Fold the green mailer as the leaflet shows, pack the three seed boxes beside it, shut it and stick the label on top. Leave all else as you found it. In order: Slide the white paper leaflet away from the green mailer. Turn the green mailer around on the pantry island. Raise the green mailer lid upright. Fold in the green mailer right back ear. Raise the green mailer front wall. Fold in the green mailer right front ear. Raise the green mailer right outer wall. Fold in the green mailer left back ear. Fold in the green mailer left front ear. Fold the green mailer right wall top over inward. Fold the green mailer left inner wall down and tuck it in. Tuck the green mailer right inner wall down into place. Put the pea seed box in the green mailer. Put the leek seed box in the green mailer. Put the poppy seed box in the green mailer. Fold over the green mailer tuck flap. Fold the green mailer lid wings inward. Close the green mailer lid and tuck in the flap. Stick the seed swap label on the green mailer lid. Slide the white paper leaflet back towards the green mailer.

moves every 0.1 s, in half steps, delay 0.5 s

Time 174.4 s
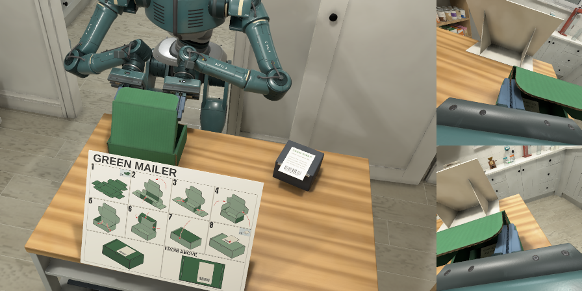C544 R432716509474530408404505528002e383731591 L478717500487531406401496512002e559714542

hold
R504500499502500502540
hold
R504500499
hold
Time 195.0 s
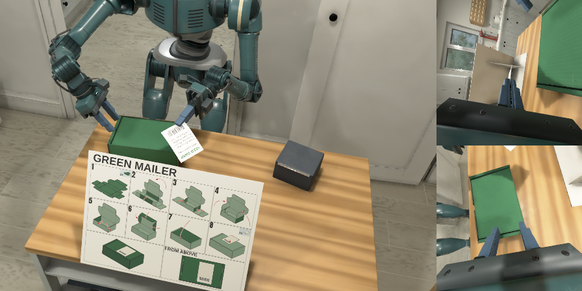C544 R432723499553585492485500401042e382705570 L473714495433521429510598520000e546749581

L493506507502508502500
hold
L502502498
hold
hold
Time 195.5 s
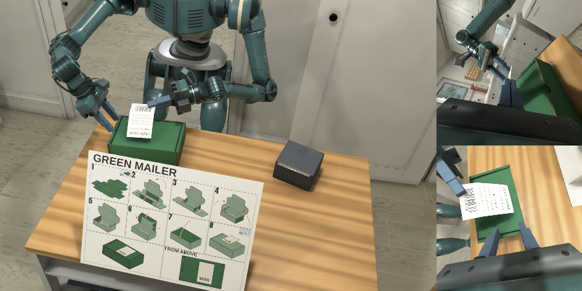C544 R432723499553585492485500401042e382705570 L453717517404512474507597522000e555745577

hold
L500502498
hold
hold
hold
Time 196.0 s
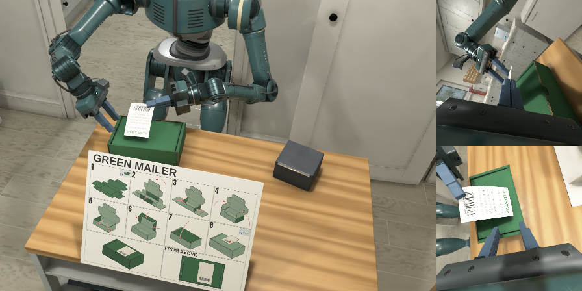C544 R432723499553585492485500401042e382705570 L454717517404512475507597522000e556745577

R511502494500498500460 L498522500510500499500
R523506491500498500460 L498542498520500497500
R527508488500498500461 L500544498532500495500
R525506490 L499536496540498494500
R527506490 L499528494544498494500
R529510490 L499524494544500494500e486498486
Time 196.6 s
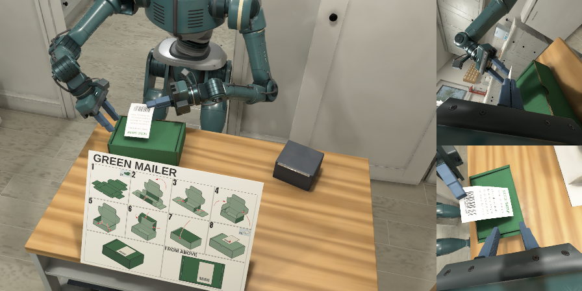C544 R432723499553585492485500401042e382705569 L453718517404513475507597523000e556745577

R543520490 L499514496528500496500
R555532492
R552538494
R536538497 L500498500500500500500
R518532497
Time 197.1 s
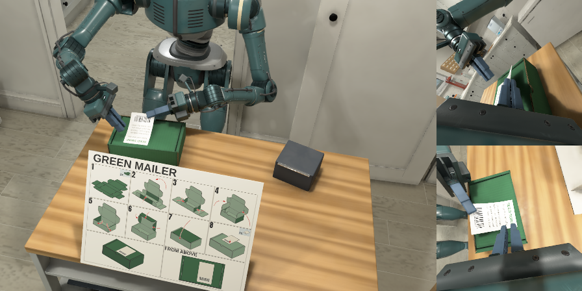C544 R439725496553585493487500401000e387705566 L453728516405525481511584554000e554745575

R506526499 L500500500
R502524500
hold
hold
L499496496500500500516
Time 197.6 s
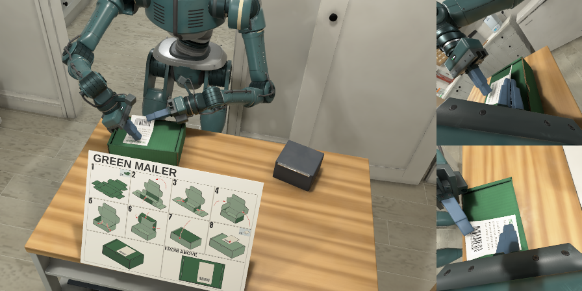C544 R451733494553585493487500401000e394709564 L453729515405528483512579561000e553744574

L501492494
L514490496
L528492500
L535492503
R502522500 L537492503
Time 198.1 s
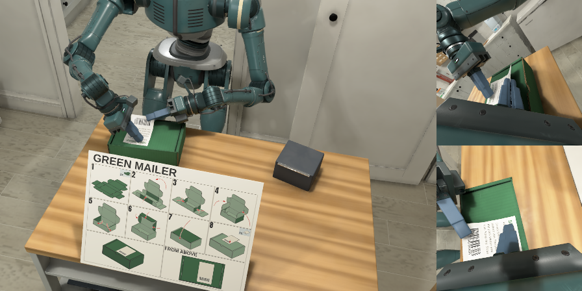C544 R451733494553584492487499401000e394709565 L453729515405527483512579560000e553744574

R502510500 L552486494498488498500
R502496502 L569484488493476495500
R505488518 L576478481475474483500e548490527
R505486536 L577472475455476470500e546482513
R504498544 L576468469441478458500e547476503
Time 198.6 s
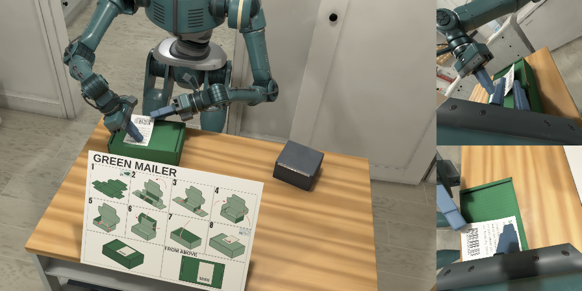C544 R451733494553584492487499401000e394709565 L459726516405527483512579560016e558743575

R504510540500498500500 L570468468439480456500e543476502
R503520524e484512516 L543478479461488471500e524484500
R501522508
R500516502 L500500498
hold
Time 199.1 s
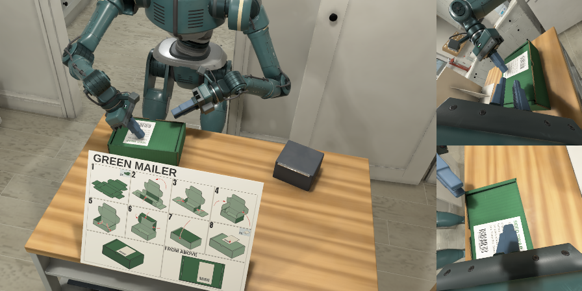C544 R452731500553585493486500401000e391711567 L478721511416534457515590542016e572739580

R500504500
R501492504
R503486520
R505484534
R504498542
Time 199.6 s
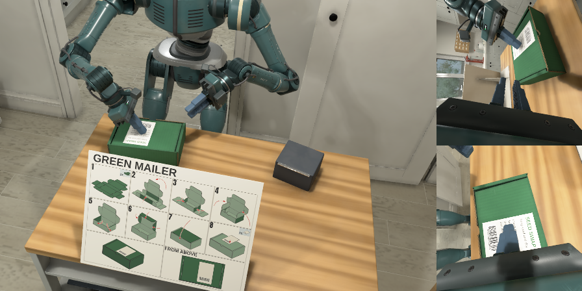C544 R452733504553584492487499401000e389713569 L486717508426536443528593522016e575737580

R504510540
R503520524
R501524508
R500518500
R500510500
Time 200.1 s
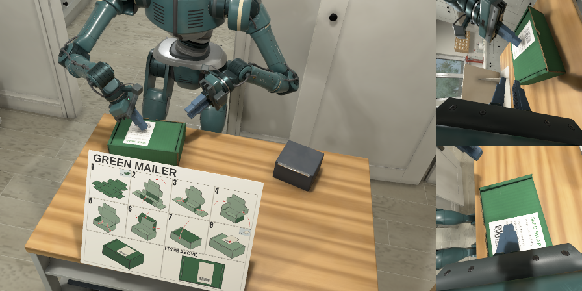C544 R453731509553585493487500401000e386714572 L486717508426536443528593522016e575737580

R500496500
R500480500
R502478498
R500488500
R500498500
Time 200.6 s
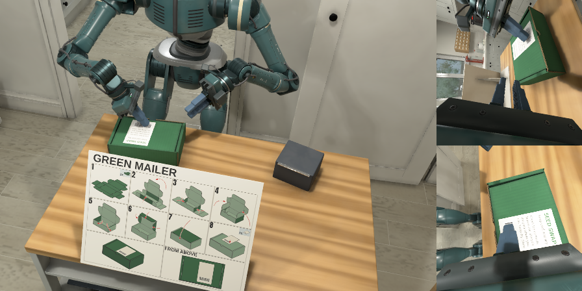C544 R454734513553584493487499401000e385716574 L486717508426536443528593522016e575737581

hold
hold
hold
R482464501500500500540 L507500463521506519520
R460430504500500500540 L515498425544508540500e496484458
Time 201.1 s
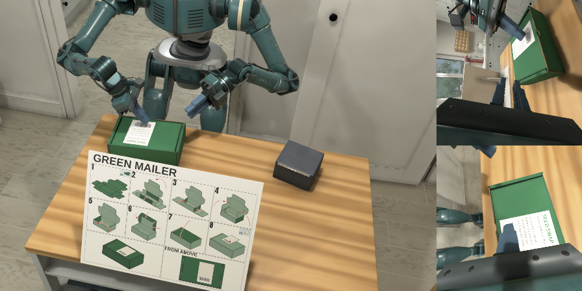C544 R454731513553585493487500401000e385715573 L486717508426536443528593522016e575737580

R434430508500500500540 L523494406555500545500e480488448
R417448510500500500540 L523494408558492538500e468490444
R403462512500500500540 L525496407557480532500
R399470513502500500534 L527500405556470526500
R399474513e441466539 L528504403556462522500
R407476512500500500500e445462538 L528506403553454518500
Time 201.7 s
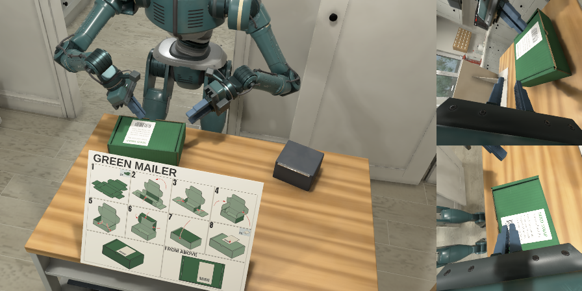C544 R448721514552585493487500401013e380710573 L488717497418533453512590542032e573735573

R441484509 L530506403549446517500
L532506404545442518500
L536506404537438519500
L538506403531432518500
L538504403521430519500
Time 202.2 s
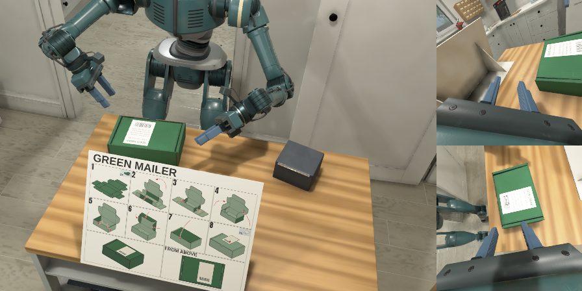C544 R421712517553585493487500401058e366702582 L495717471420536451475554580036e564730558

L540502401513430520500
L544502401505428521500
L541498409497434521500
L524498446494460511500
L510498482496486503500
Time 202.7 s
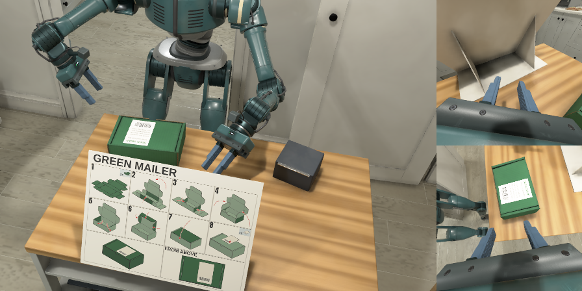C544 R416710518553585493487500401060e365701583 L503718444447546429426516565036e552725547

hold
R500500500
hold
hold
L492512475
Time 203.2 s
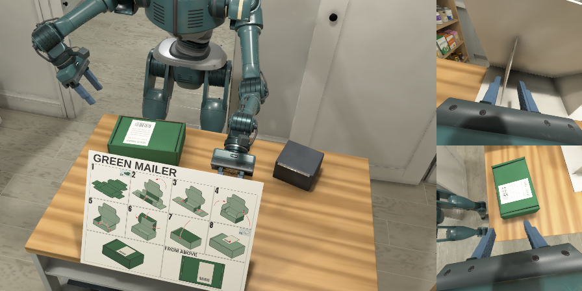C544 R416710518552585493487500401060e365701583 L511719423480543412402500522036e539720541

L485526450
L482528444
L487524451
L494514471
hold
hold
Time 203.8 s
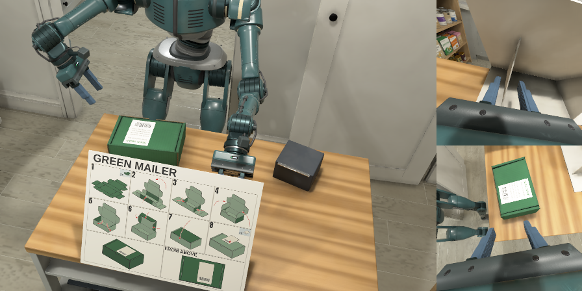C544 R416710518552585493487500401060e365701583 L511720420481542411402500521036e536716538

hold
hold
hold
L500500500500500500464
hold
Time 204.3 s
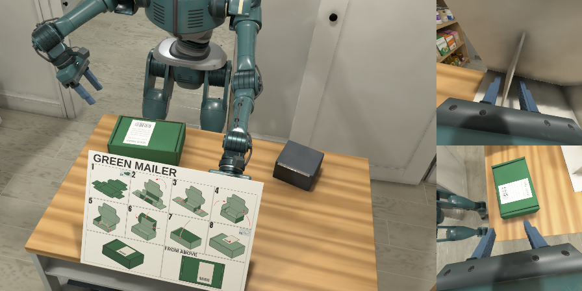C544 R416710518552585493487500401060e365701583 L508724411481542411402500521036e532707534

hold
hold
hold
hold
hold
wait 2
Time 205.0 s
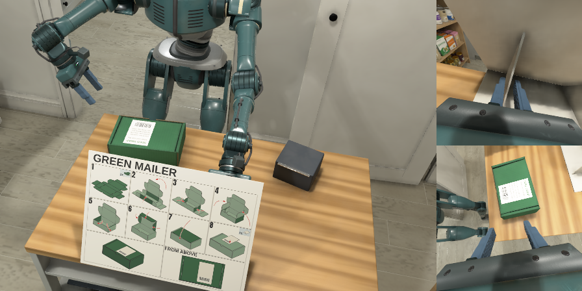C544 R416710518553585493487500401060e365701583 L508724411481542411402500521010e532707534

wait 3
L503500510
L510500525
L513502536
L514502542500504498500
L511502535
hold
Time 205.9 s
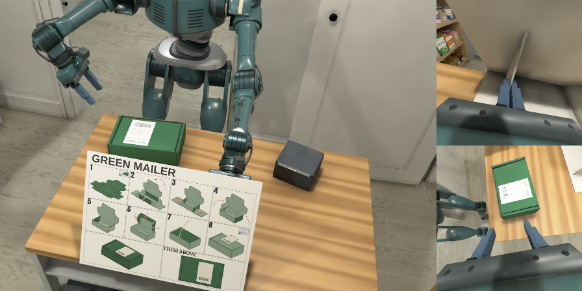C544 R416710518553585493487500401060e365701583 L508724411480542411402499521003e533709534

L501502504
hold
hold
L498502500500502500527
hold
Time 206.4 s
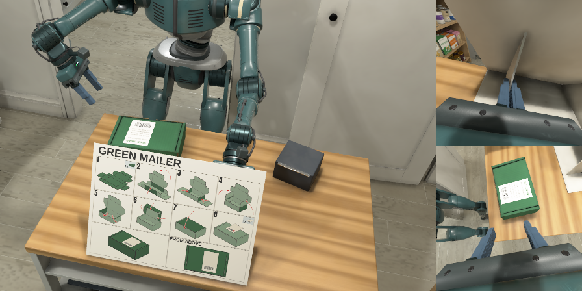C544 R416710518553585493487500401060e365701583 L512724420481542411402500521003e538719540

hold
hold
hold
hold
L504490516
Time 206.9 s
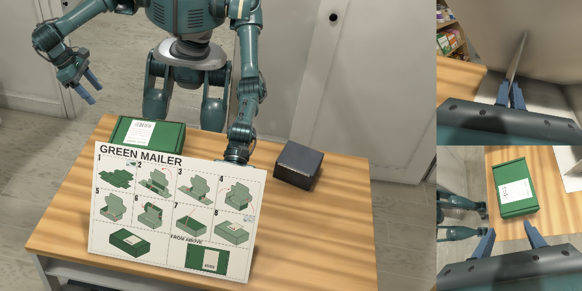C544 R416710518553585493487500401060e365701583 L512725420480542412402499522015e538719541

L510474543
L515454562
L516432568
L514418569
L514410567
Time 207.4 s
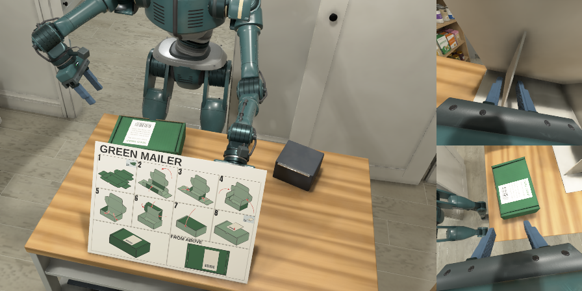C544 R416710518553585493487500401060e365701583 L512724421480542412403500522030e538720541

L514408567e512496498
L516406566
L511428551
L505464523
hold
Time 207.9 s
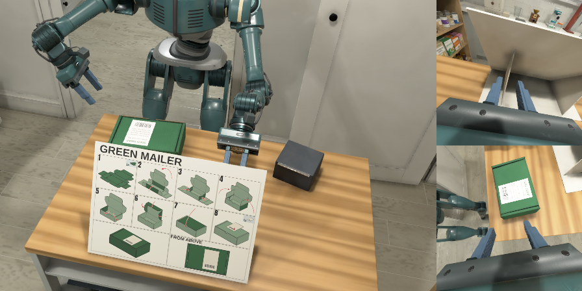C544 R416710518553585493487500401060e365701583 L516706439480542412403500522030e545726547

hold
hold
hold
hold
L500498500
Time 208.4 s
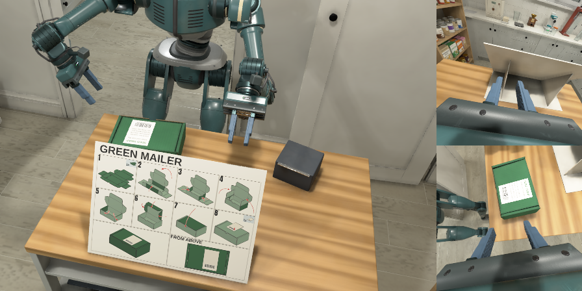C544 R416710518553585493487500401060e365701583 L518691450480542412403500522030e547724546

hold
hold
hold
hold
hold
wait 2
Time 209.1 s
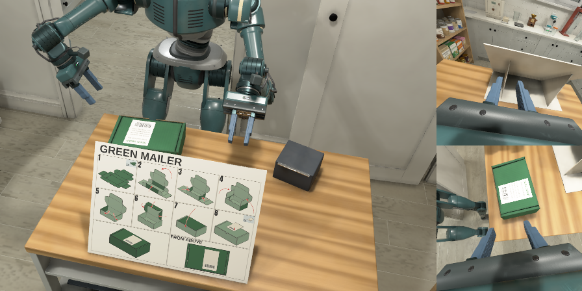C544 R416710518553585493487500401060e365701583 L518691450479542412403500523030e547724545

hold
hold
hold
hold
hold
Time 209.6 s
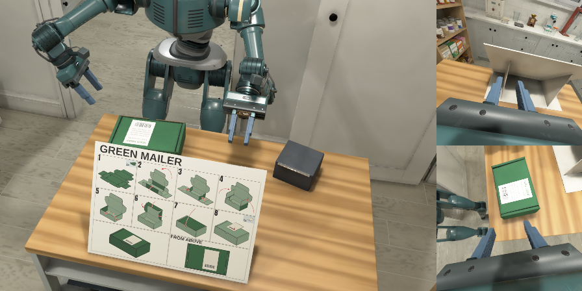C544 R416710518553585493487500401060e365701583 L518691450479542412403500523030e547724545

hold
hold
hold
hold
hold
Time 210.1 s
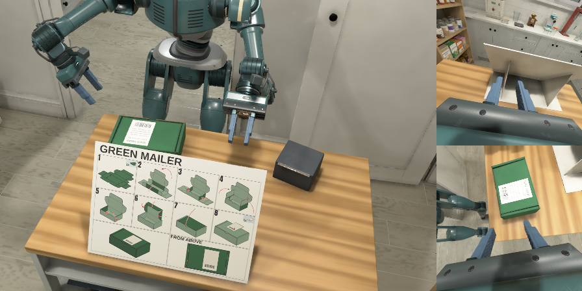C544 R416710518553585493487500401060e365701583 L518691450479542412403500523030e547724545

done
